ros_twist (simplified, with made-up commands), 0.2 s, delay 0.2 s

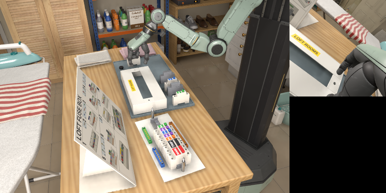R 541 -350 109, 0 0 -100, 94 -34 0, 35, tips 19 19 149, 19 93 150, 8 53 90, -13 49 79. Base. Camera 1196 627 735, -46 -66 -59, -80 60 -5

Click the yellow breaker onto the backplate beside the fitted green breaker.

twist: {linear: {x: -0.097, y: -0.216, z: 0.003}, angular: {x: 0.00, y: 0.00, z: 0.00}}
gripper: {position: 0.035}
thumb: {thumb_x: 0.000, thumb_y: 0.000, thumb_z: 0.000}
index: {index_x: 0.000, index_y: 0.000, index_z: 0.000}
middle: {middle_x: 0.000, middle_y: 0.000, middle_z: 0.000}
ring: {ring_x: 0.000, ring_y: 0.000, ring_z: 0.000}
cmd_vel: {linear: {x: 0.000, y: 0.000}, angular: {z: 0.00}}
